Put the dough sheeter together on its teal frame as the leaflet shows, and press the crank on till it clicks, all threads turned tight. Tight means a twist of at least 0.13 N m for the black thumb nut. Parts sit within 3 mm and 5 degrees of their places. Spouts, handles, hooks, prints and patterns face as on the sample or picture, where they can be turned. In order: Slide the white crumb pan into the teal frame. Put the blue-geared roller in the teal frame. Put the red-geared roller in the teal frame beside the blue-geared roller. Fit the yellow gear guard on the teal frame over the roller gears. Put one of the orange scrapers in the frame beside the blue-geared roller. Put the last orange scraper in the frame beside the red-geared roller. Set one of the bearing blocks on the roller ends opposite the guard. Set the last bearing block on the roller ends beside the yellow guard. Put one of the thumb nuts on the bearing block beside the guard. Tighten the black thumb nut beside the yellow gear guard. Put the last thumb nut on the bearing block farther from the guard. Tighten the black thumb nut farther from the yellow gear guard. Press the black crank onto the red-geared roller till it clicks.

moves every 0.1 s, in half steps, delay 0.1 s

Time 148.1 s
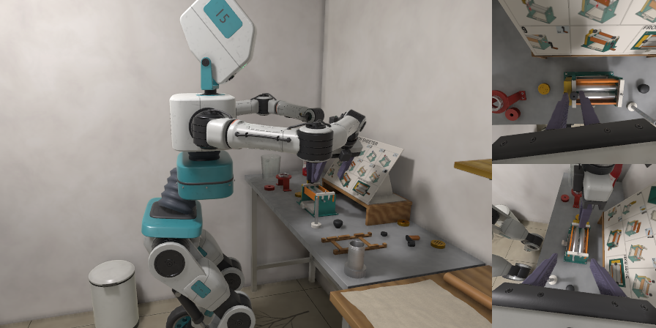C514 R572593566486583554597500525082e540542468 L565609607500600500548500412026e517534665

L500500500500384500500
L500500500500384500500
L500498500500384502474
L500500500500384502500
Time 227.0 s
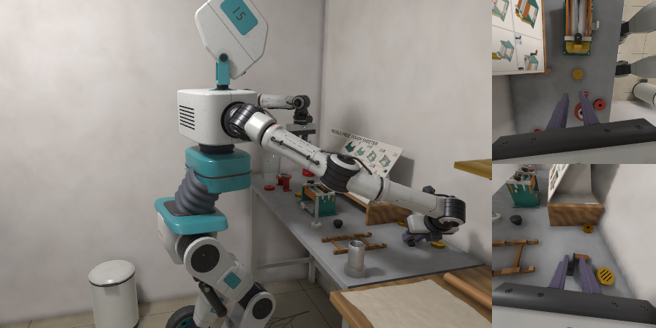C514 R629631517501564577600500499026e558563475 L558598644500600500409500459026e494531685

R500500500498500500474
hold
hold
hold
hold
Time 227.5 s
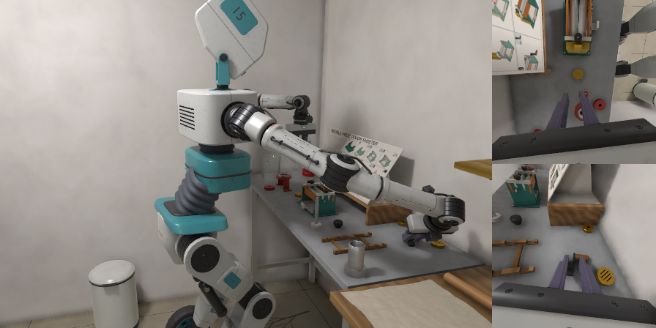C514 R629631517501565576600500499020e558563474 L558598644500600500409500459026e494531685

hold
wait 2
R500492500
R500480500
R498466502500502502500
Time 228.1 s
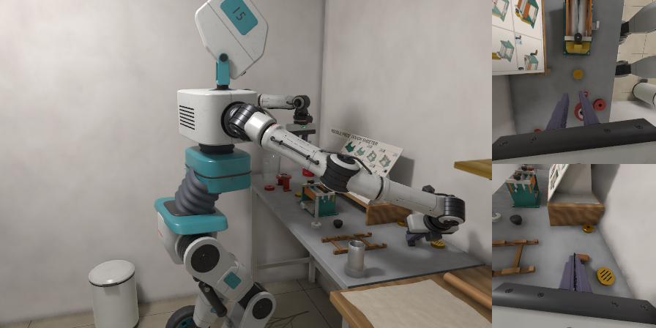C514 R629630517501565576600500499003e558563474 L558598644500600500409500459026e494531685

R494456508498504504500
R481456515490510508500
R467462525484518513500
R453464534477524519500
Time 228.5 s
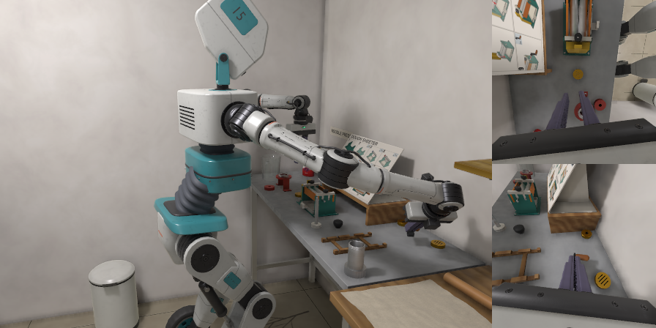C514 R628622519502568573600503495003e553557466 L558598644500600500409500459026e494531685

R442464544473530523500
R436462548469534525500
R434462550467534527500
R434468550469534527500
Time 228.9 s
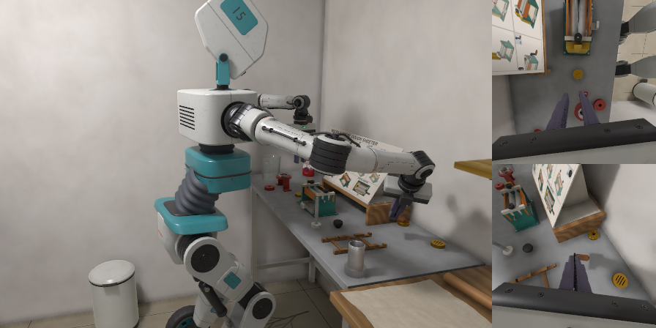C514 R614613529505584554593516467003e547545456 L558598644500600500409500459026e494531685

R436474548469536527500
R440478548467536529500
R444484548467536527500
R444492548467536527500
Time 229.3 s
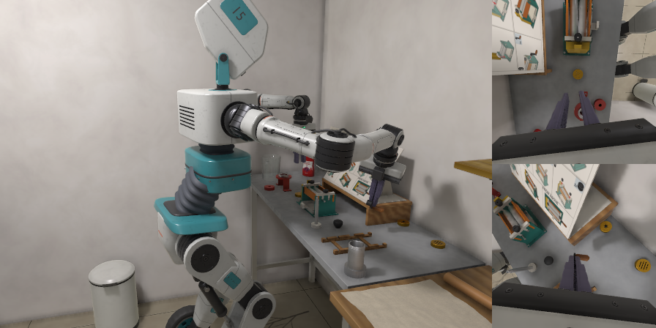C514 R602608538499594534579522443003e551546460 L558598644500600500409500459026e494531685

R446496548467536527500e557512574
R448500550467536527500e555512582
R450504550467536525500
R450510550467534525500
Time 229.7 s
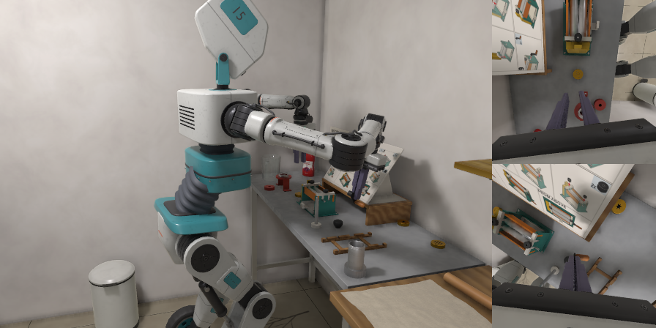C514 R591606549486598512557518420003e563550476 L558598644500600500409500459026e494531685

R452510550469532525500e537504587
R458516545473528521500e529492575
R465526539479524515500e520492559
R475538531486518511500e510502544
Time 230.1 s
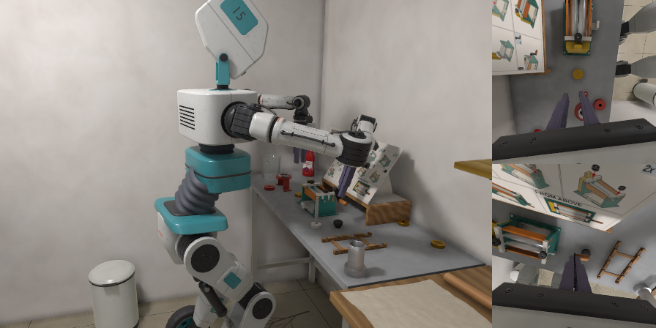C514 R581609559469595494533505406003e572551495 L558598644500600500409500459026e494531685

R485548523492510506500
R491552518498504502500
R496548512
R498538508
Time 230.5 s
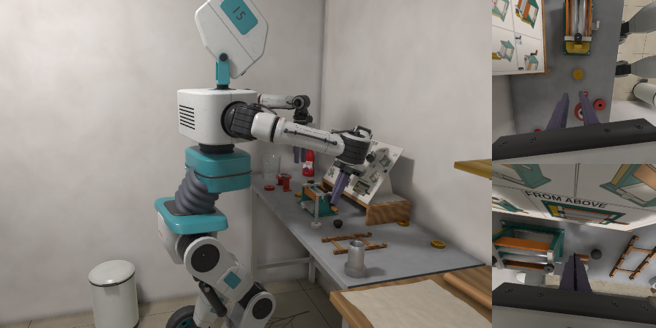C514 R577619565463592490525499403003e573554502 L558598644500600500409500459026e494531685

R500524506
R500512504
hold
hold
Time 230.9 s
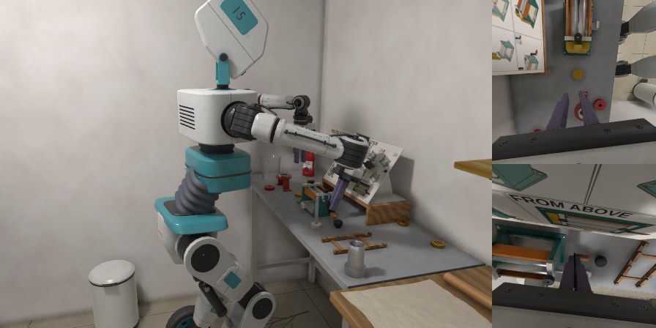C514 R576625567463593490525500403003e573556504 L558598644500600500409500459026e494531685

hold
R498500500500500502500
R498500502
R496500506
R496500510
R496500512
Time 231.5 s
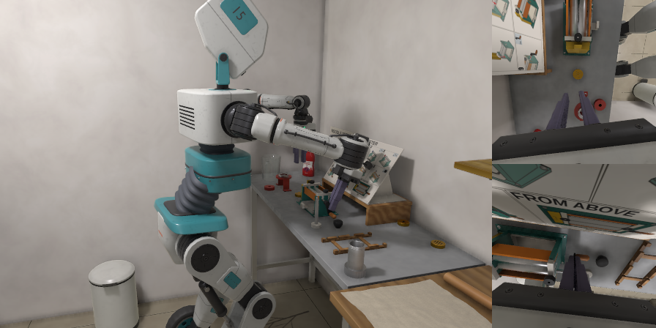C514 R576625567463592491525500403003e573556504 L558598644500600500409500459026e494531685

R498500512
R498500510
R498500512500500502500
R496500512
